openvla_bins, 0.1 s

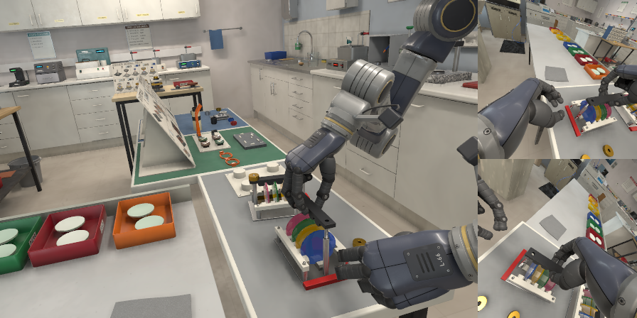R 131 84 602, 6 94 34, -96 15 -23, 15, tips 15 31 124, 23 61 125, 6 61 125, -10 42 56, -22 42 51. L 172 144 468, -14 35 93, 96 -17 21, 13, tips 15 -37 124, 24 -64 126, 6 -64 125, -10 -42 60, -21 -40 54. Base. Camera 1274, -8 -93 -35

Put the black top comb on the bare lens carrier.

128 129 128 128 129 129 1 128 128 128 128 128 128 128 128 128 128 128 128 128 128 128 128 128 128 128 128 128 32 128 128 128 128 128 128 128 128 128 128 128 128 128 128 128 128 128 128
